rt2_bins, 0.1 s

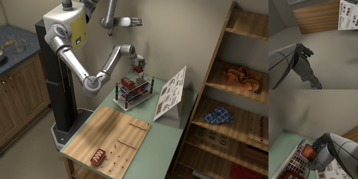R 560 -4 291, 0 0 -100, 53 85 0, 49, tips 13 18 134, 25 83 135, 6 83 136, -11 84 131. L 457 233 515, 31 88 -37, -92 18 -35, 104, tips 9 10 133, 25 -112 135, 6 -113 135, -11 -113 131. Camera 836 -1296 1245, -16 74 -66, 96 27 7

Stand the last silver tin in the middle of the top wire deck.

0 128 128 123 128 128 128 171 128 128 128 128 128 128 128 128 128 128 128 128 128 127 128 128 128 128 0 128 128 128 128 128 128 128 128 128 128 128 128
